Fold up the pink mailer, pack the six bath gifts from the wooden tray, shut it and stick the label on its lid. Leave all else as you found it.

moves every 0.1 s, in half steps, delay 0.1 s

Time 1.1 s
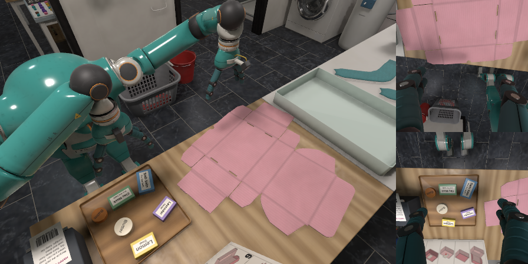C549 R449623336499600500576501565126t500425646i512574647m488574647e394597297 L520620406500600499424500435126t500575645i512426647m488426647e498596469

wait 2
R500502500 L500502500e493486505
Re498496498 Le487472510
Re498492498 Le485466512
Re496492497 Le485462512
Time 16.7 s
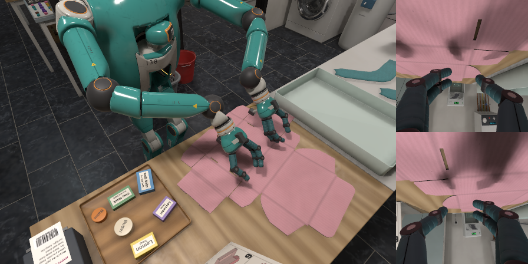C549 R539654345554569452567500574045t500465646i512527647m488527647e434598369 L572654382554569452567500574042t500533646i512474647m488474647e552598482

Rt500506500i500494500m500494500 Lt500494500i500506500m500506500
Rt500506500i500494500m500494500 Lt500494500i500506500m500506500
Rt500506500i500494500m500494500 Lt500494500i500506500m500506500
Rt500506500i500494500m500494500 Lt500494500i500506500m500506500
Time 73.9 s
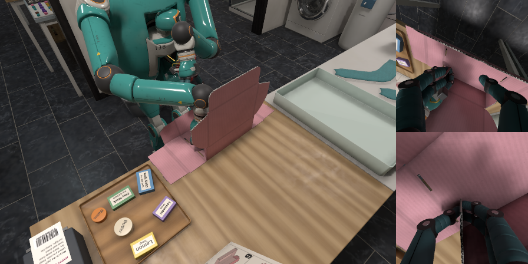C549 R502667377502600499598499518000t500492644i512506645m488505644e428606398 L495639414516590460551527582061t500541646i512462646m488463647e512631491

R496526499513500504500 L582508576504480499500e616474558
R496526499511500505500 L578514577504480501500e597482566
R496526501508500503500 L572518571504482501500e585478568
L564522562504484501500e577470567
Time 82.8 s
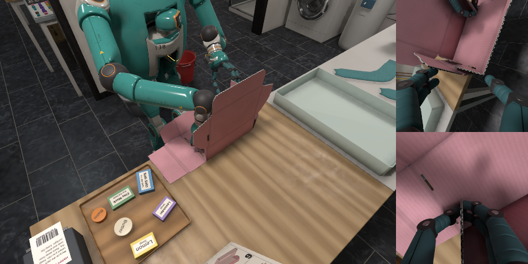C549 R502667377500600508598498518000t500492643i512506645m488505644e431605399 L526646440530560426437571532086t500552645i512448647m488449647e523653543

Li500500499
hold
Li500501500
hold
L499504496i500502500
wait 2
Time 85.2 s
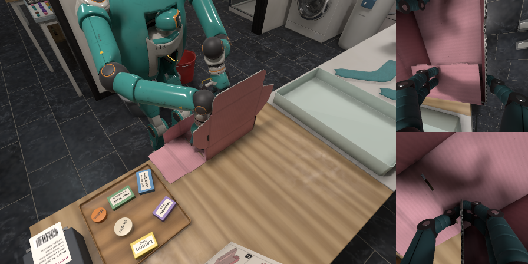C549 R502667377500600508598498518000t500492643i512506645m488505644e431605399 L522653419522596484457524587087t500552646i512449647m488447647e522630495

Lt500498500
Lm500504500
L502504498502500500500m500505500
Lm500506500
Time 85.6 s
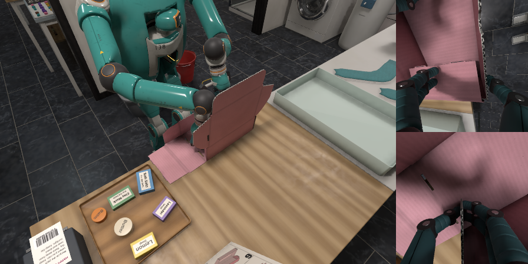C549 R502667377500600508598498518000t500492643i512506645m488505644e431605399 L522653420521597487461521590087t500552646i512449647m488446646e523628494

Lm500507501
Lm500507501
L502506504504506498500t500499500m500508501
L502506512507518493500
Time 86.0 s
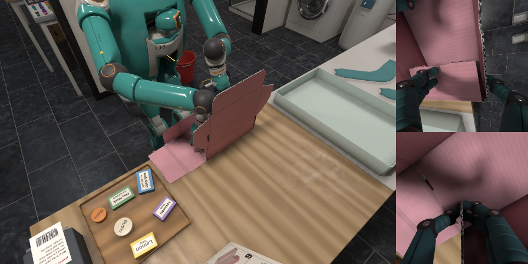C549 R502667377500600508598498518000t500492643i512506645m488505644e431605399 L522653419522597487461520590087t500552646i512449647m488446646e522628494

L506508517509534491500m500509501
L515512520509550489500t500501500
L524516515505560495500m500509501
L531518506501564506500
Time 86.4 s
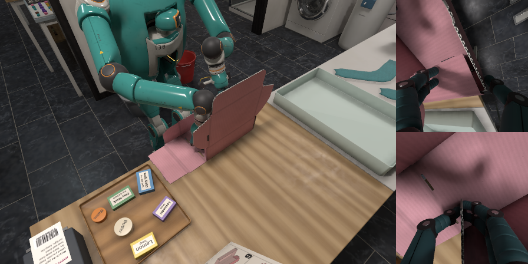C549 R502667377500600508598498518000t500492643i512506645m488505644e431605399 L524654423526595485492518598085t500552646i512449647m488448647e527628497

L538518499501566510500
L540516495505566505500m500505500
L541516493510568499500m500503500
L539514491513568494500m500501500
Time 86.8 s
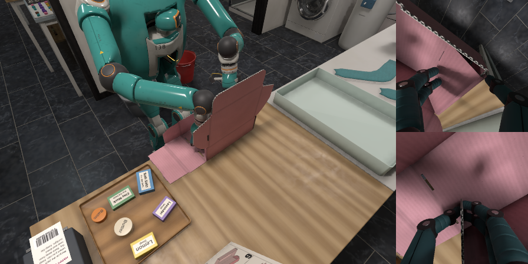C549 R502667377500600508598498518000t500492643i512506645m488505644e431605398 L531657423512597478540516590083t500552646i512449647m488454647e537627504

L533516492513562488500m500499500
L522518495510550481500
L506518497508534481500m500499501
L491516491503514490500i500499500m500499501
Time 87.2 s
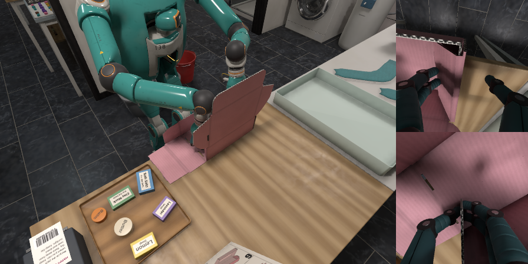C549 R502667377500600508598498518000t500492643i512506645m488505644e431605398 L537659422514597481575502566084t500552646i512449647m488452646e542621504

L485512490499502496500i500501500
Li500501500m500499500
Lm500498499
L502502498
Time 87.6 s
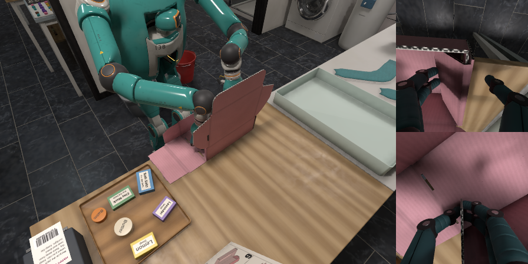C549 R502667377500600508598498518000t500492643i512506645m488505644e431605398 L535661421517597480577500564085t500552646i512448646m488450647e541621503

hold
Lt500480500i500499500m500519500
Lt500475501m500518502
Lt500476501i500516500m500516502
Lt500479500i500520501m500514502
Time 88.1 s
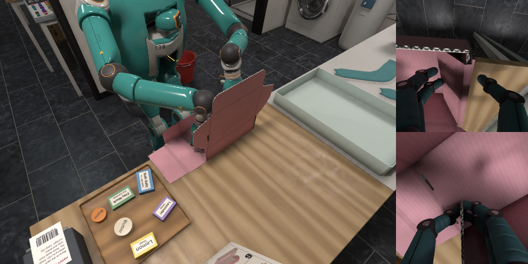C549 R502667377500600508598498518000t500492643i512506645m488505644e431605398 L534660420516597480577500564063t500534647i512448646m488459648e541621503

L504502499500500500500t500480499i500517502m500515501
Li500514502m500516500
Li500512503m500513500
Lt500493499i500513502
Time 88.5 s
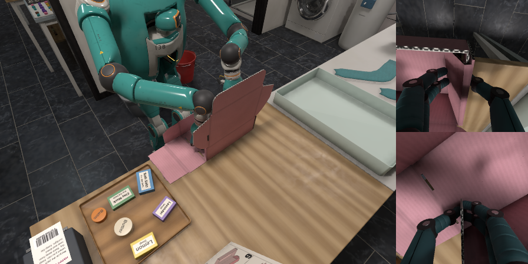C549 R502667377500600508598498518000t500492643i512506645m488505644e431605398 L535660421517597480577500564028t500514647i512467649m488470650e541621503

Lt500491497i500514500m500509499
Lt500489496i500515499m500509499
L499504496t500489495m500510499
Lt500489494m500510499
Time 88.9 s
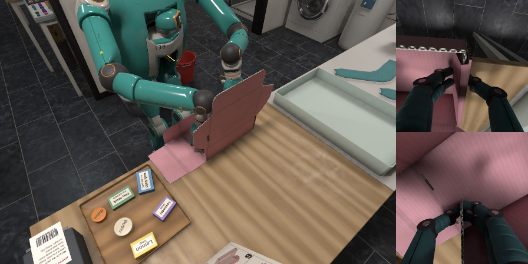C549 R502667377500600508598498518000t500492643i512506645m488505644e431605398 L535661421517597480577500564015t500511646i512478651m488478650e541621504

Li500506499m500510499
L497500494
Lt500499500i500502498m500505498
Lt500479488i500516494m500515494
hold
Li500513495
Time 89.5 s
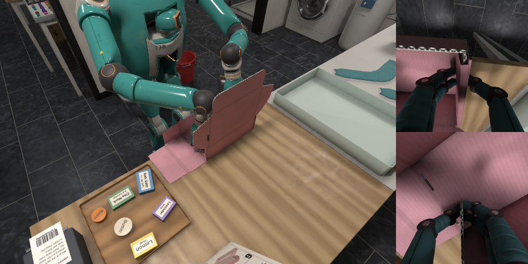C549 R502667377500600508598498518000t500492643i512506645m488505644e431605398 L535661421517597480577500564011t500511646i512483649m488484649e541621504

Li500508497m500510496
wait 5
Lt500504502i500505498m500505498
Lt500507504i500508497m500508497
Lt500509505i500510495m500511495
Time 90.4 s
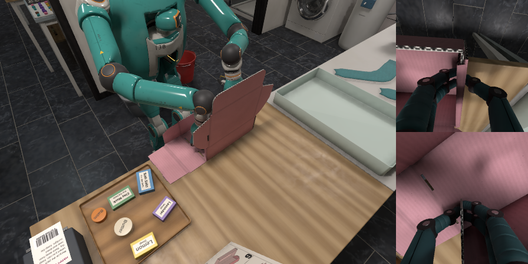C549 R502667377500600508598498518000t500492643i512506645m488505644e431605398 L535661421517597481577500564004t500509644i512487648m488487648e541621504

Li500511494m500511494
Lt500500501
Lt500495497i500506497
hold
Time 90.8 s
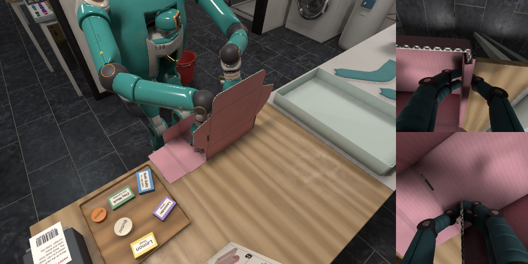C549 R502667377500600509598498518000t500492643i512506645m488505644e431605398 L534661420516597480577500564006t500517649i512493644m488493645e541621503

hold
Lt500490496i500495504m500495504
Lt500486494i500492505m500492505
Lt500483492i500492505m500492505
Lt500483491i500494503m500494503
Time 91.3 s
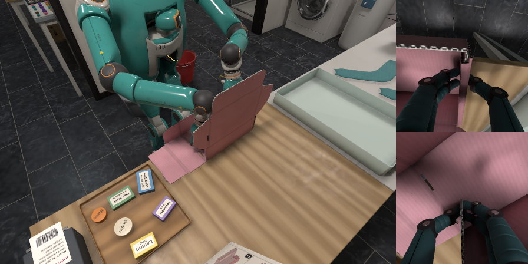C549 R502667377500600508598498518000t500492643i512506645m488505644e431605398 L535661421517597480577500564007t500512646i512487649m488487649e541621503

R496522502t500523487i500482491m500482492 Lt500484492i500500499m500500499
R498512500502500502500t500508497i500494498m500493498 Lt500487493i500505497m500505497
R500496500500498500500t500499500i500501500m500501500
R498478502498494498500t500498500i500502500m500502500
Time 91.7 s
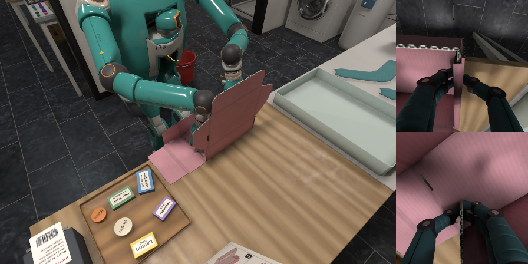C549 R502667377500600508598499518000t500491644i512507646m488505645e431605398 L535661421517597481577500564005t500506643i512484649m488484649e541621504

R497458506498486498500t500498499i500503499m500503500e486478488 Lt500509504
R495436509494476499500t500497499i500503499m500505500e484466484 Lt500514506
R495424511493472495500t500491500i500510500m500511501e480466482 Lt500518507
R502428514500474484500t500490501m500511501 Lt500514505
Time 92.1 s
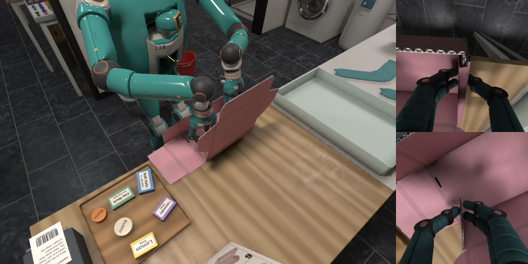C549 R501658378501600505596498529004t500488644i512510645m488508645e428601395 L535660420517597480577500564009t500512646i512486648m488486648e541621503

R514440518509478473500i500508501 Lt500502501
R543452537517486463500t500497501m500505501 Lt500488497m500502499
R574462559525492456500 Lt500475490m500502498
R597470576528494454500 Lt500470486
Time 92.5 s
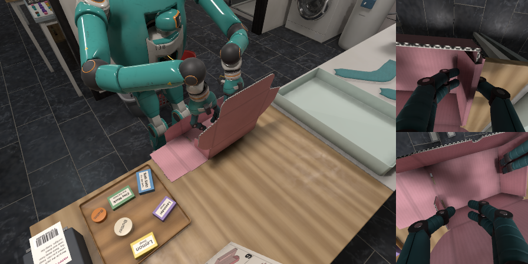C549 R508642385523596514586473543023t500479645i512519646m488519646e422598393 L535660420517597480577500564015t500520649i512487648m488488647e541621503

R605478579528494454500 Lt500472485
R607490577525492456500 Lt500477484m500504499
R606500573521490459500 Lt500482487
R608506569517488461500 Lt500488491
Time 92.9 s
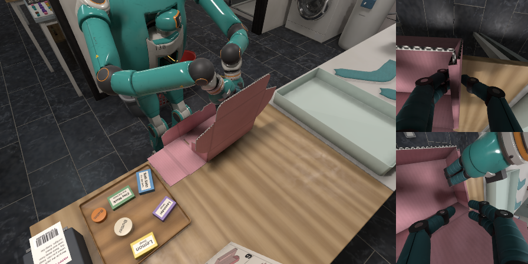C549 R532638403552579533569439539023t500479645i512519646m488519646e429607398 L535661420517597480577500564004t500504642i512483649m488483648e541621503

R598510558512488464500
R567514538507490473500
R530520516504492481500
R511526505503496490500
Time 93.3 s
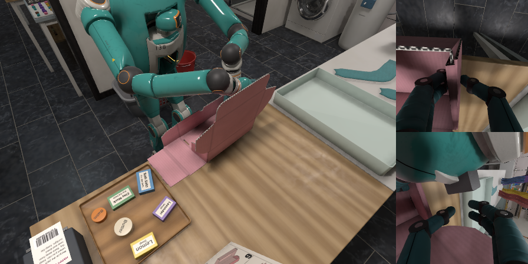C549 R551639414565562544549422538023t500479645i512519646m488519646e440613407 L535661420516597480577500564004t500504641i512482649m488482648e541621503

R502530502
R500526500
R500524498
R500522498
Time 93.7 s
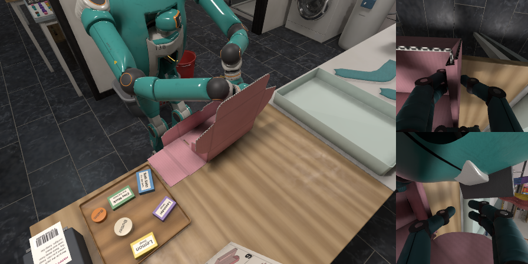C549 R551645414566560546546420538023t500479645i512519646m488519646e441617410 L535661420516597480577500564004t500504641i512482649m488483648e541621503

R498520500
R498518500
R498520500t500497501
hold
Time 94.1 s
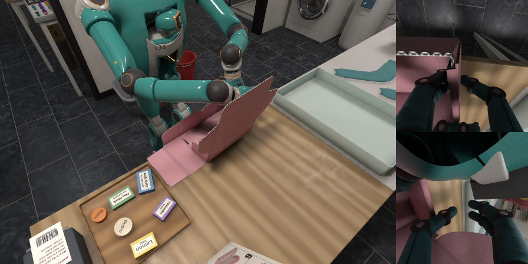C549 R551647414566560545546420538020t500483644i512519646m488519646e441617410 L535661420516597480577500564004t500504641i512482649m488482648e541621503

Rt500493502
Rt500492502
Rt500491502
Rt500490502 Lt500505505i500508498m500508499
Rt500489502 Lt500508507i500517495m500516496
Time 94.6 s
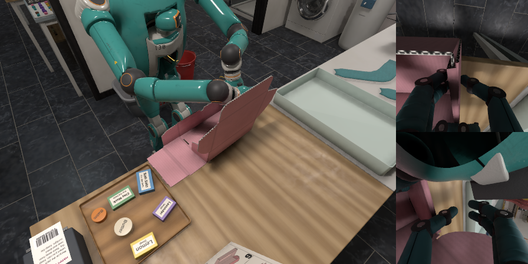C549 R551647414566561545547421539019t500484644i512519646m488519646e441617410 L535661420516597480577500564004t500504641i512482649m488482648e541621503

hold
Rt500489502 Lt500505504m500514495
Lt500498500m500511496
Rt500488502 Lt500491496i500509496m500511496
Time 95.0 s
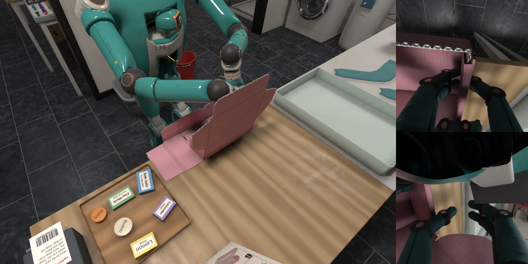C549 R551647415566560545547420539021t500482645i512519646m488519646e441617410 L534661420516597480577500564006t500514649i512491647m488490647e541621503

R498516496t500488503 Lt500485490i500510496m500512496
Rt500488503
Lt500489493
Rt500489502 Lt500485491
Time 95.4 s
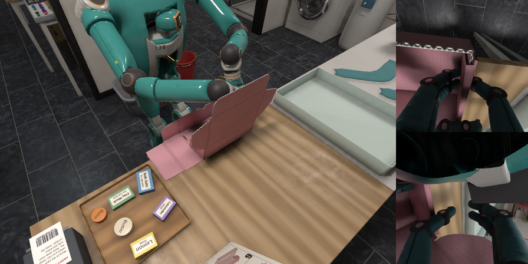C549 R552647415566560545547420538023t500480646i512519646m488519646e442617410 L534661420516597480577500564004t500513647i512492647m488491648e541621503

Lt500480489
Lt500475487
Lt500472486
R496514497t500486501i500504500m500504500 Lt500479490i500508497m500509496
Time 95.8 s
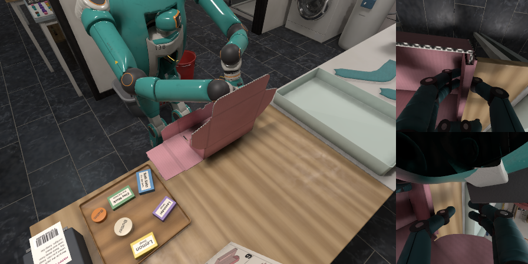C549 R552647415566560545547420538024t500479646i512519646m488519646e442617410 L535661420516597480577500564004t500512645i512492647m488491648e541621503

R496494497t500476499i500513500m500513500e493494491 Lt500494498i500504499m500504499
R496470497t500468498i500518500m500518500 Lt500503500i500501500m500501500
R493456495496500502500t500471497 Lt500504500i500500499m500500499
R485452494491500509500t500481497 Lt500505499i500498499m500498499
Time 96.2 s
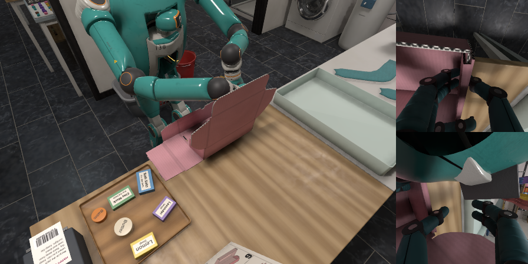C549 R551644414566561545547421538051t500461646i512529647m488529646e441616409 L535661420516597480577500564006t500512646i512490648m488489649e541621503

R453466476484502518500t500502500 Lt500504499i500496499m500497499
R415480452475504527500t500513501 L500500502t500512499i500487499m500487499
R382490430472504532500t500516502 L498490500t500508500m500489499
R363494423470502534500 L498472500t500505500i500491500m500492499
